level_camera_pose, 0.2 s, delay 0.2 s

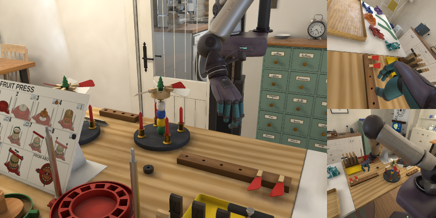R 192 374 844, 0 100 6, 37 6 -93, 24, tips 15 27 125, 24 66 125, 6 66 125, -10 40 66, -22 39 59. Base. Camera 537, -1 36 93, 100 3 0
R548594461500600506537506407024t500500500i500500500m500500500r500500500l500500500 B500500500

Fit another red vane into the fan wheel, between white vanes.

R564606442495600504581506442024i500501500
